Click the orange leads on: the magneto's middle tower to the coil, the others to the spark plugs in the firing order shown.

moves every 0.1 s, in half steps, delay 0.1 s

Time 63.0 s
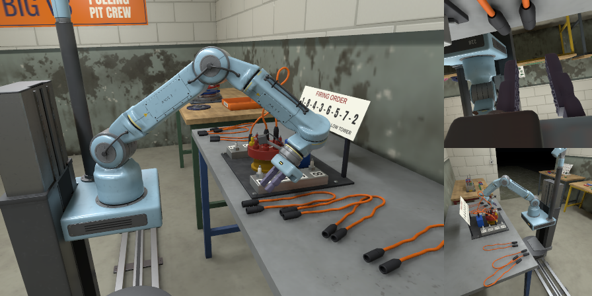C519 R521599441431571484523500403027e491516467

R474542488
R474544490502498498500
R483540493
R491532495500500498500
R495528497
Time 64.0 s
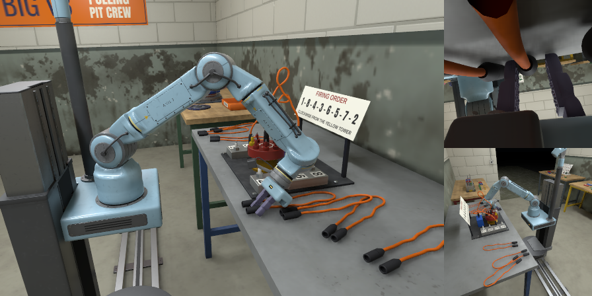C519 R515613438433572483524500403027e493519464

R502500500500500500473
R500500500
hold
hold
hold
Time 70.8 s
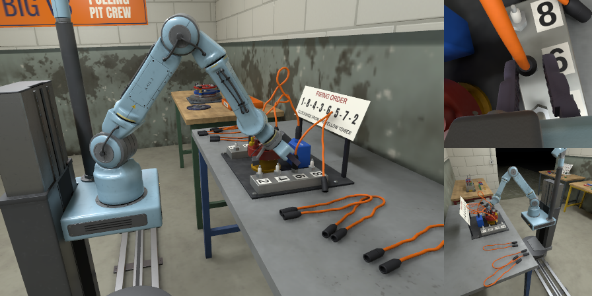C519 R555595483571570509513500401025e470495468

R500500502
R499498504
R482482501498496502500
R465466496499490508500
R462460482495480517500
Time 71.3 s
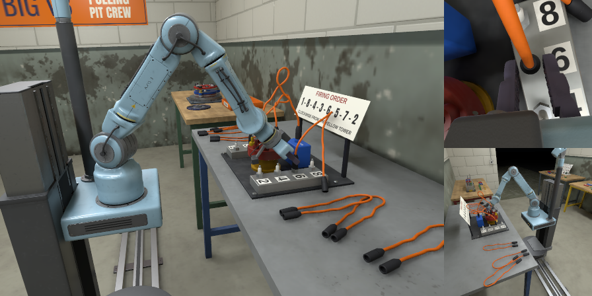C519 R553593483569571511515500401025e465491467

R474466468490470524500
R490474455487464529500
R503482447487462533537e501518435
R511490447489460532500
R512490449491458532500
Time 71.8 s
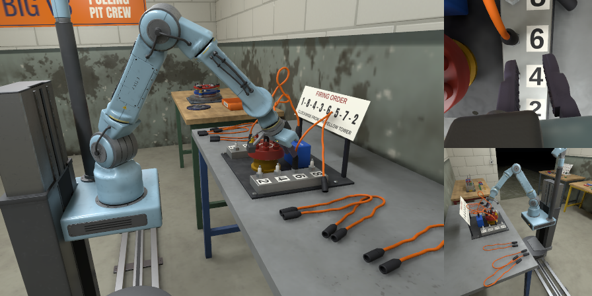C519 R549585473545587520545498410030e461493450

R507494448493456532500
R506496452497456531500
R504498455503456530500
R503500457505454530500
R505502461505454530500
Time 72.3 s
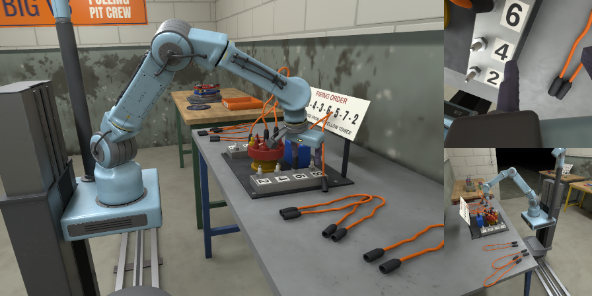C519 R551583459508595529576513437062e472506439

R508502466505454530500
R513500471505458528500e566564519
R517498479502460524500e568560541
R520496486500462522500e567564549
R519496491497468519500e558564545
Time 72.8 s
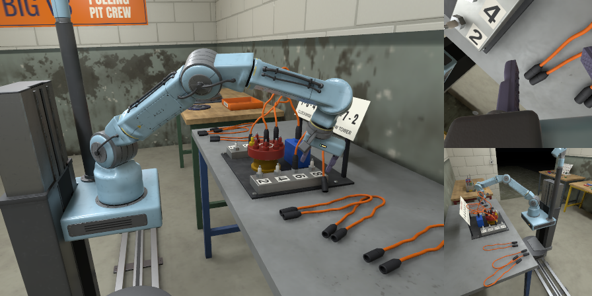C519 R555583451472592528589535472062e490524444

R515498495498476513500
R508498499
R502500500500496502500
hold
hold
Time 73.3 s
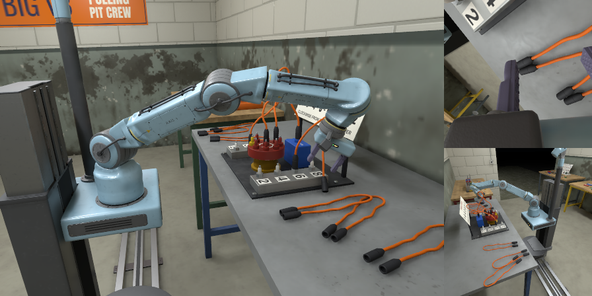C519 R557583449462590522589542485062e496532449

R512518508497494494465
R527540518492486487500
R542562529487478482500
R549570534484474478500
R546568533486476478500
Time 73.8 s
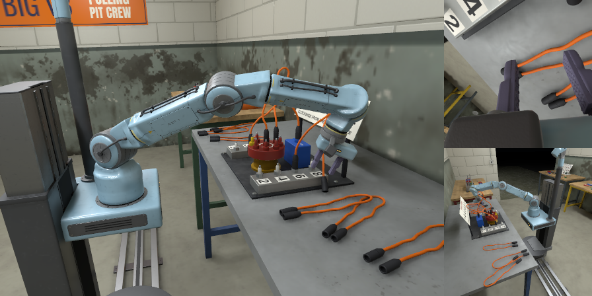C519 R565595455471595509595530496027e499535454

R540558530489480482500
R524546524492486487500
R512536520495492493500
R501526516497496496500
R499524518500498498500
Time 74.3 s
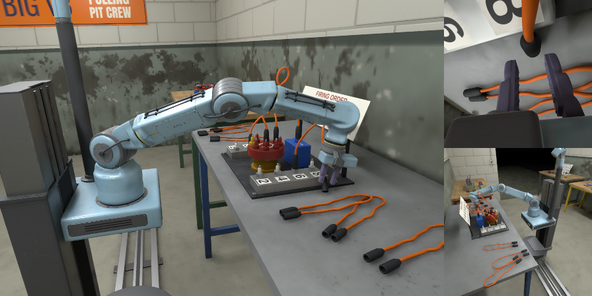C519 R571607461480598499598520505027e501538458

R502516514
R507506505500500500473
hold
R504500499
hold
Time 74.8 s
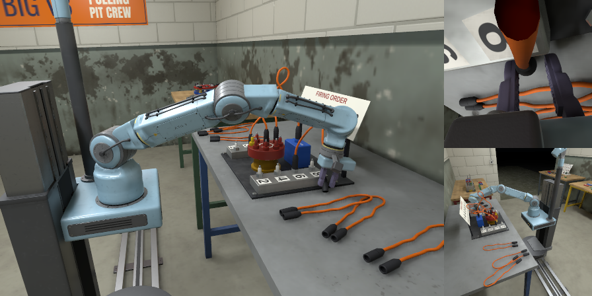C519 R572609463480598499598520506027e502540459

hold
hold
hold
hold
hold
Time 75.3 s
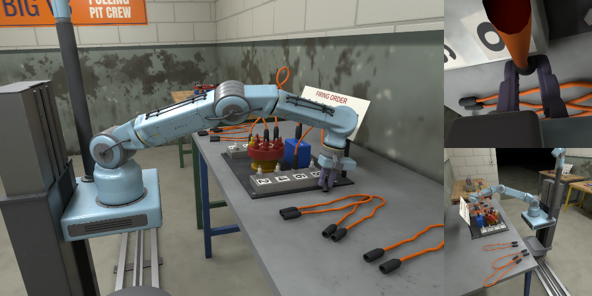C519 R572609463480598499598520506018e502540459

hold
R500474500507508495500
R496448503515516491500
R476430504520522488500
R456428504522524486500
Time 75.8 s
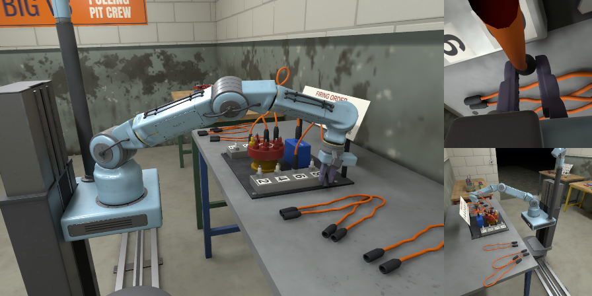C519 R571602464485599508599515499018e497531454

R433434499522522486500e417402433
R417448502518520489500e408406439
R412456505521520490500
R409452512522522488500
R429456524526528485500
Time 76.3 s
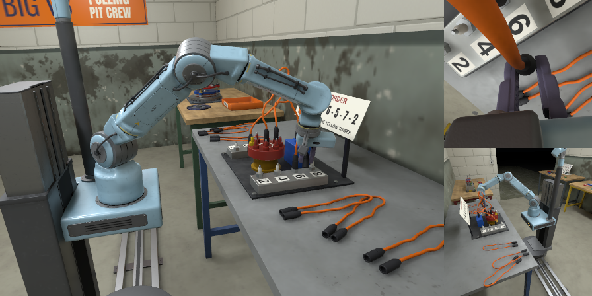C519 R551586465501596528598505480018e471506439

R453462543531532482500
R476468561531532482500
R488468573530530483500
R497468588526526483500
R499466598524524486500
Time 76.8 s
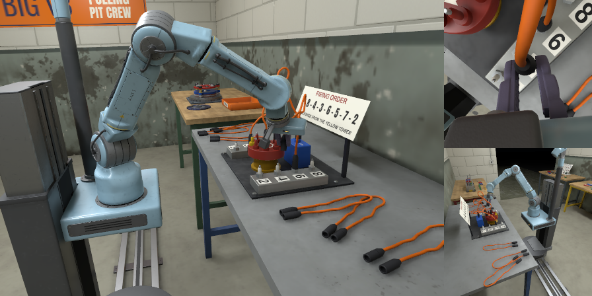C519 R542575482529582550587499451018e456495437

R497466602520520488500
R499470600518518489500
R505494576513512492500
R512518549507506495500
R512522522
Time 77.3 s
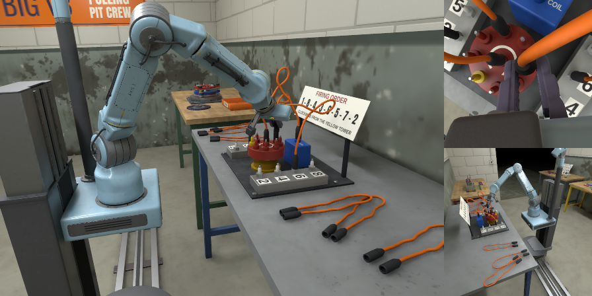C519 R542570504542572556579500439018e458494443

R505508507
hold
R500500500
hold
hold
R505500507
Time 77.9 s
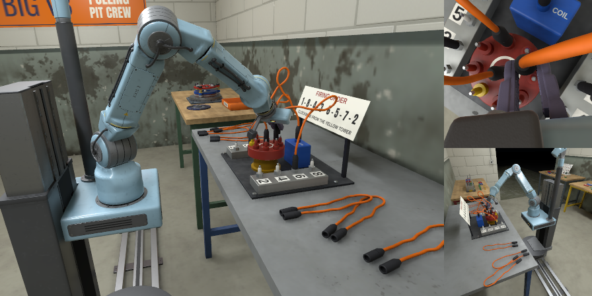C519 R543572506543571556579500439018e459494443

R510500512500500498500
R513502516
R513504516
R510508512500500498500
R505510507
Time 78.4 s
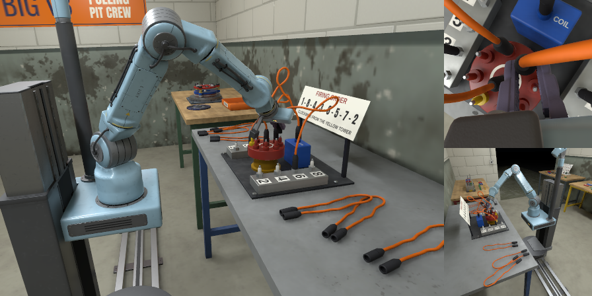C519 R546573510544571556579500439018e463496446

R503512504
R500516502
R500516500
R500514498
R500516500
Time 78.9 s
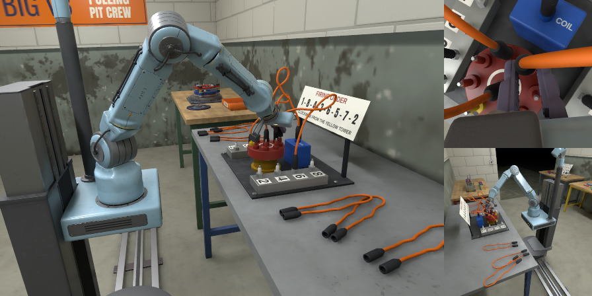C519 R546577510544570556579499439018e465498445

R500520500
R500524500
R500526500
R500530500
R500536500
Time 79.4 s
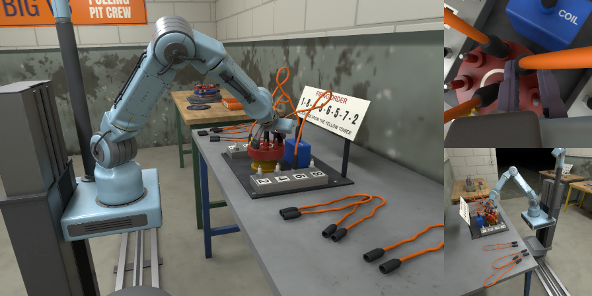C519 R546582510545569556579499439018e468501443

R500538500
R500536500499500506500
R500520500
R500506500
R500500500
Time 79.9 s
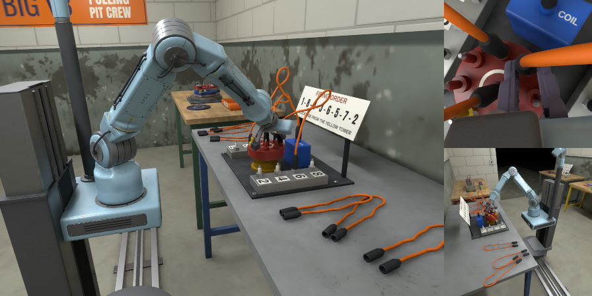C519 R546582510545569557579499439018e468501442

R500496502
hold
hold
R500500500500500500500
hold
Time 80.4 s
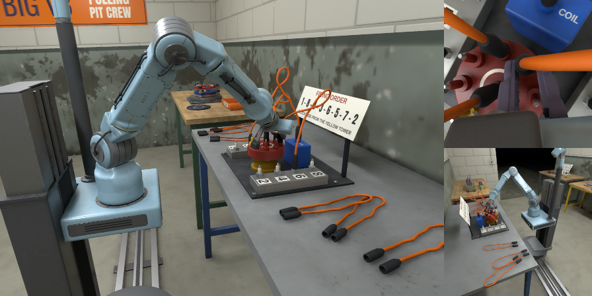C519 R546582510544570556579500438018e468501443

hold
hold
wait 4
R500500500500500500510
R500498500500500500507
R500498502498500500500
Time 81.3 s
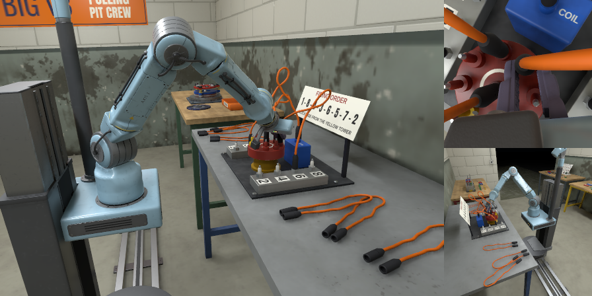C519 R546582510544570557579500438023e468501443

hold
R500500500
R498500500
R492496499
R481478485
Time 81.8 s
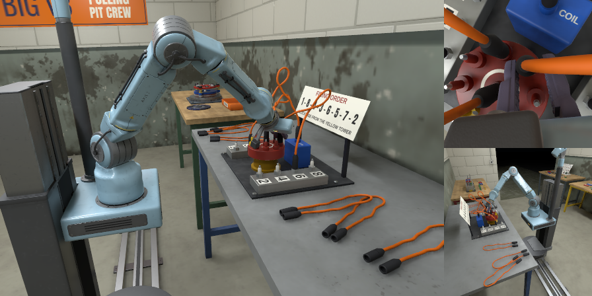C519 R546582510544570556579500438025e467500444

R466462467
R438460456498500502500
R416470449495502509500
R415488433489506520500
R433506418483510531500
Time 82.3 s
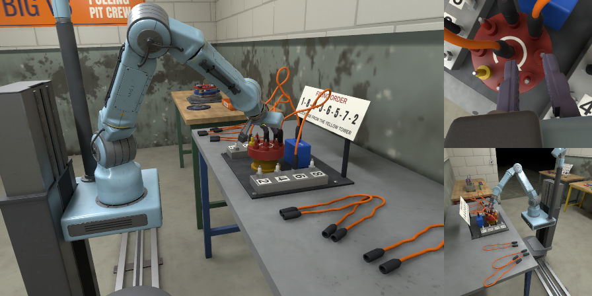C519 R531573499542574553578501437025e447489441

R476520407481512542500
R511526397478514546500
R526532392474514549500e559522512
R524530394474514551503
R527530398474516551500
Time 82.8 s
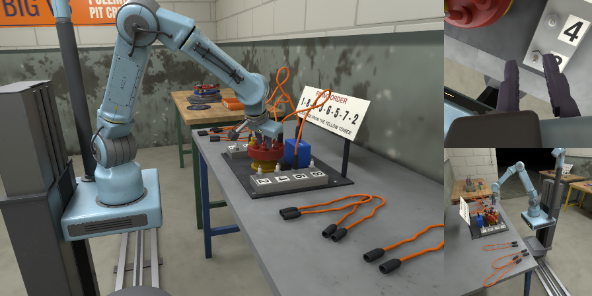C519 R529580470508595531564519425025e454490446

R527528408472518547500
R524524427469520546500
R524524439467522544500
R529528442464522541500
R534534437462518539500
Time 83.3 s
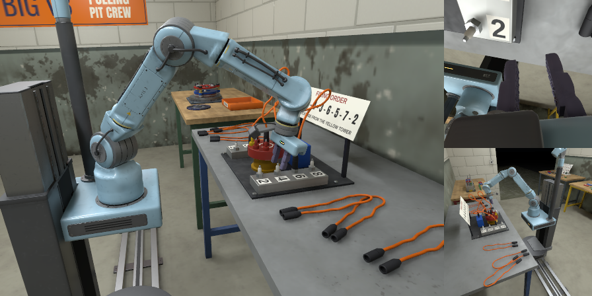C519 R534586451474596509541520411028e476505449

R537536433462514539500
R539536430464514539500
R533530444471510531500
R524522461478508524500
R511512480488504512500
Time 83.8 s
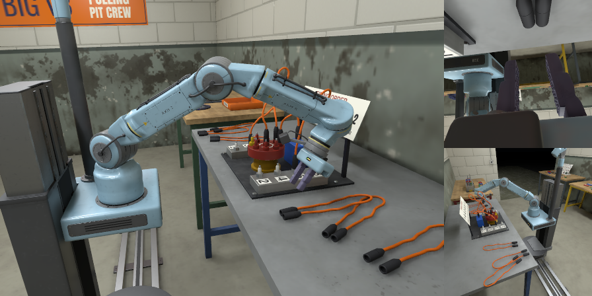C519 R543595434444582487526502403028e496529454

R505506495
hold
hold
hold
R498502498500500502497
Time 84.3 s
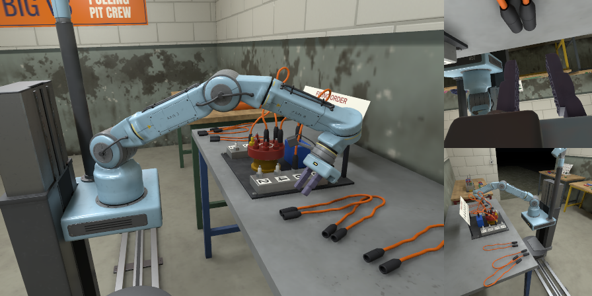C519 R544596433441579485524500403028e498531455

R495508497507500503500
R493516495517498505500
R488526492528498507500
R486534488534500508500
R483536487538500510500
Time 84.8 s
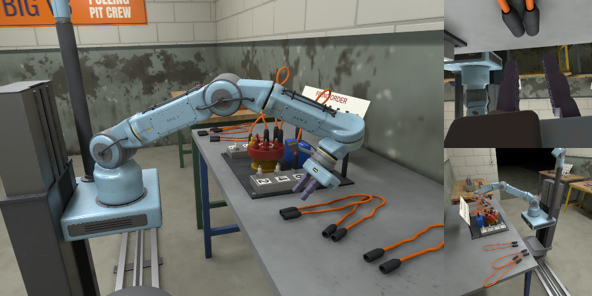C519 R542600432437578497525516405025e498536449

R484534489536498510500
R491534493523498506500
R497528496507500503490
R500516498
R500504500
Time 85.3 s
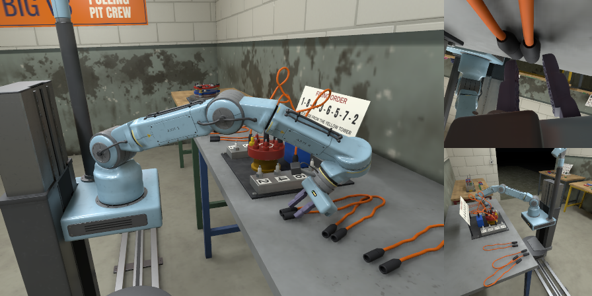C519 R539609429433573512524537410022e500544444

hold
hold
R502496498
R501494496
R502496487
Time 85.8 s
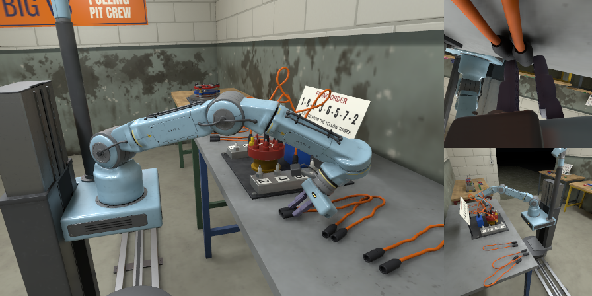C519 R540608429433573512524537410016e500544444

R505500481
R505502483
R502504489498500498509
R501502494
hold
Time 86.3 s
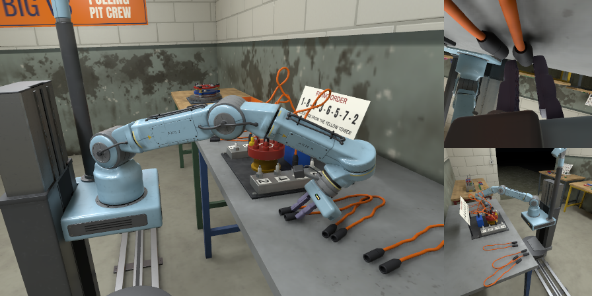C519 R540609425433574511524536410021e500547443

hold
R500500500498500500500
R498502502492500499500
R499504504485500496500
R499506506479500494500
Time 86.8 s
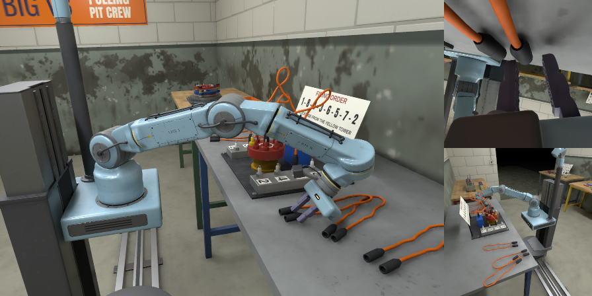C519 R540609426434575507525530408025e500544444

R499508506472500493500e488464510
R499512504470500491500
R500514500472500491500
R502518498477498494500
R503520493481498497500
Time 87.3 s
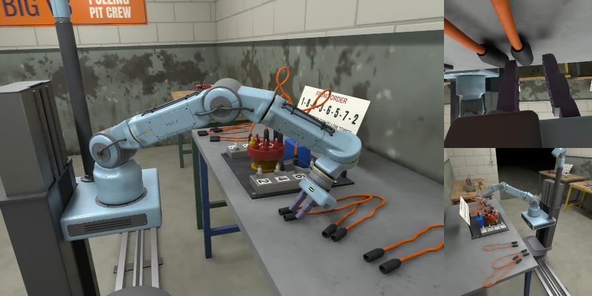C519 R540610427440579486526503404025e498536448

R502520489489500498500
R504520487498500498475
R504520485
hold
hold
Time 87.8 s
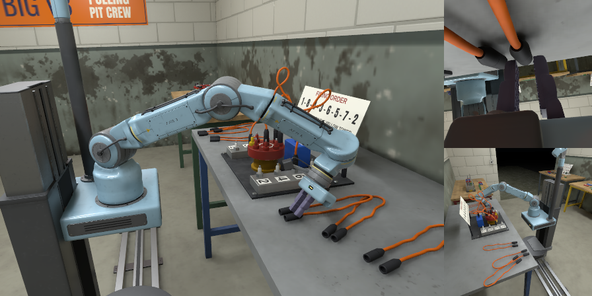C519 R540609427440579484525500403012e498536449

hold
hold
hold
hold
hold
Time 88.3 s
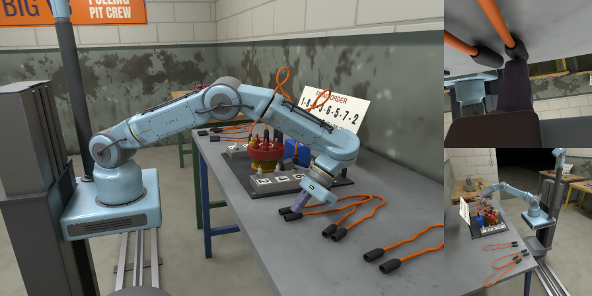C519 R541609426440579484526499403000e498536449

R498512500
R498502502502498500521
R498500500
R498500500500500500500
hold
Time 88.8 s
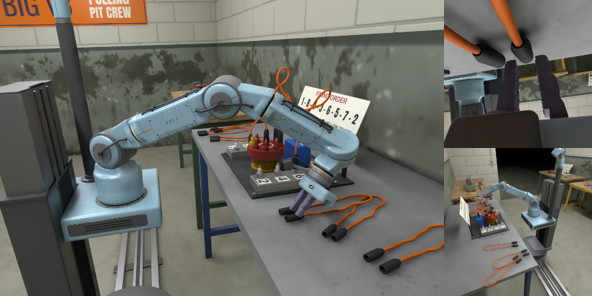C519 R540609426440579483526500404027e497535449

R500498502
R504488510
R509474519
R511460529
R512456532
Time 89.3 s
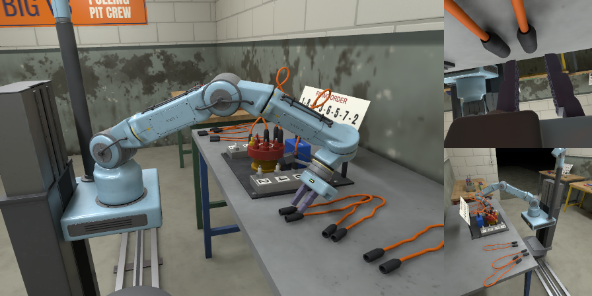C519 R542602431440579483526500404027e497532452

R511460529
R510470523
R504486511
R501496504
hold
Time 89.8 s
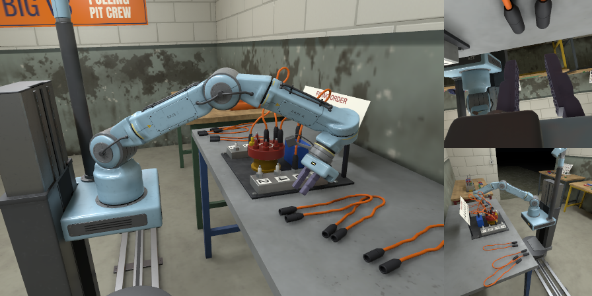C519 R544596435440579483526500404027e497530456

hold
R494518487499498504500
R490536475498498511500
R487548470498496513500
R487548474498496511500
R488540480497498509500
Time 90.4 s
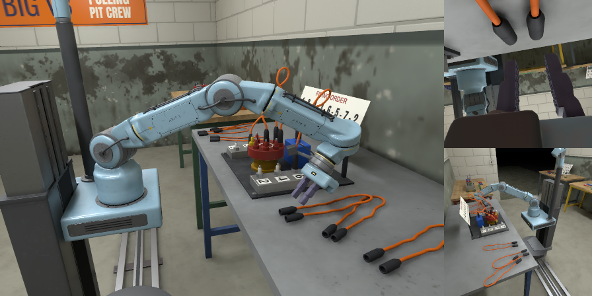C519 R541606429435573481529500404027e500537454

R494532489
R497528496
R498526498
R499518496
R501506494
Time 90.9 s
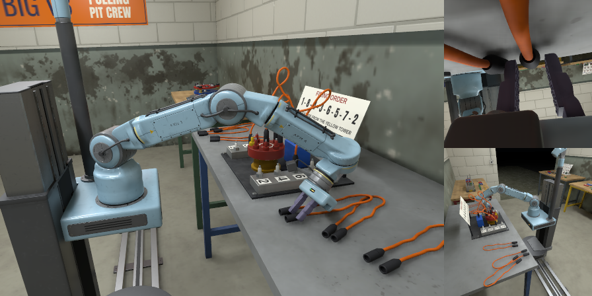C519 R540613427433572480529500404027e501541453

hold
hold
R500500500500500500473
hold
hold
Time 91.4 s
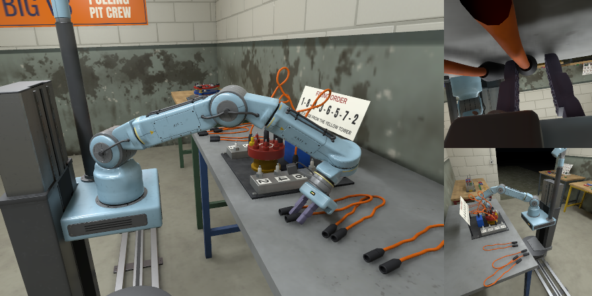C519 R540613427434572480529500404022e501541453

hold
hold
hold
hold
hold
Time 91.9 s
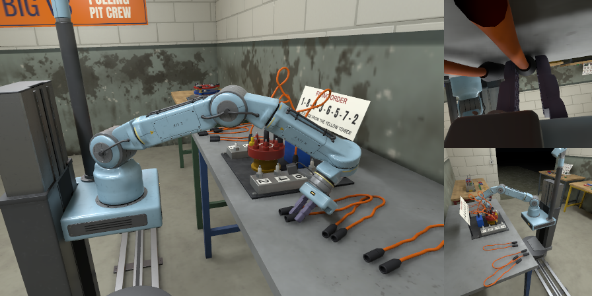C519 R540613427433572480529500404018e501541453

R502476500502500489500
R503452504506500479500
R497438517508500466500e445404475
R494440536511502458500
R485446555512502451500
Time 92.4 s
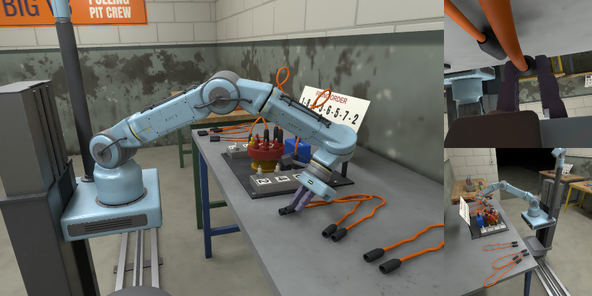C519 R540603429449584484529499404018e490522448

R482460570514502451500
R482468574514502451500
R482468572514502449500
R485470567514502449500
R488474561514502451500
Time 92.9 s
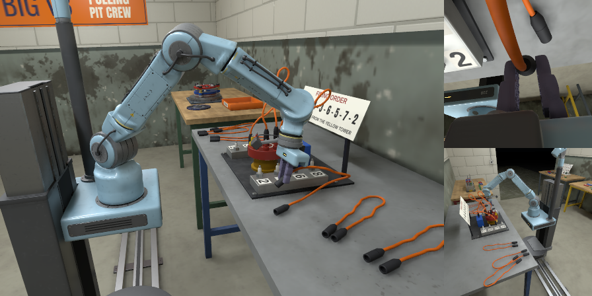C519 R535592448493600496526498403018e466497450

R490476561514502451500
R491476564514500449500
R490472571514500449500
R490472573514502449500
R493476568514502451500
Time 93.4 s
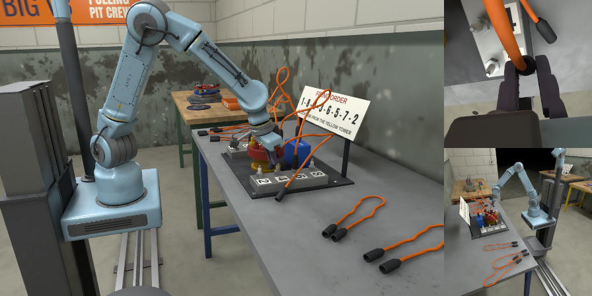C519 R532585467539592508523499403018e448484456

R500484561513500455500
R513502540510500462500
R520518521507500470500
R515516507505500483500
hold
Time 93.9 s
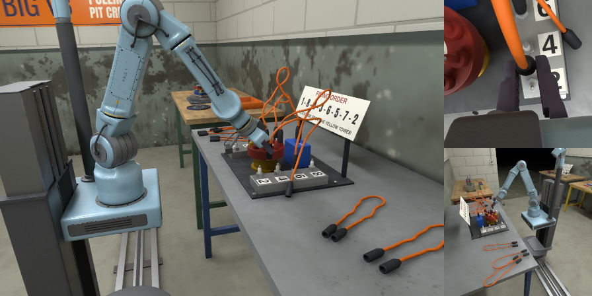C519 R534585478568572515522500402018e449484462

hold
hold
hold
R502500500
R510500500
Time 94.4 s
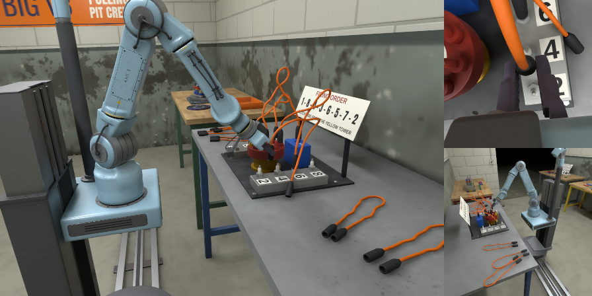C519 R534585478569571515521500402018e449484461

R519502503
R523504504
R523506504
R517508503
R511512502
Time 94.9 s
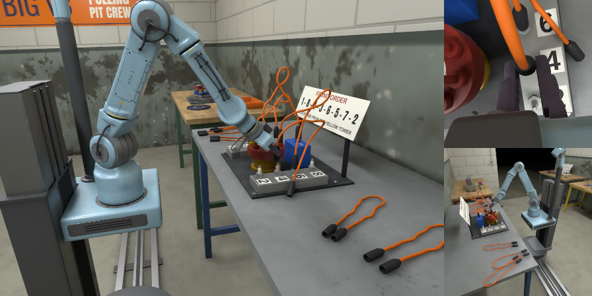C519 R540586479569571515521500402018e454486462

R504514501
R500516500
R498516500
R500516500
R500516500
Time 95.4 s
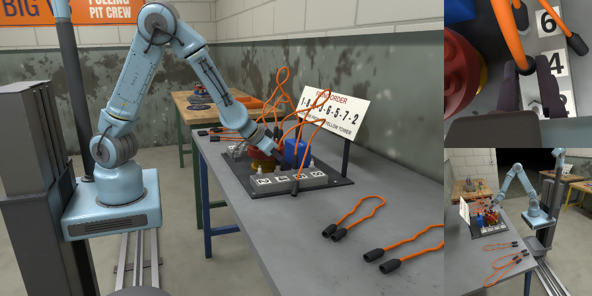C519 R540591479569571515522500402018e458488462

R500518500
R500522500
R500526500
R500530500
R500534500500500500500
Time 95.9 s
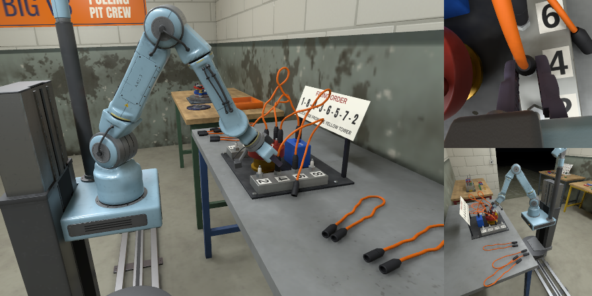C519 R540595479570570515522499402018e462490462

R500538500
R502534500
R502520500
R502506500
R502500500
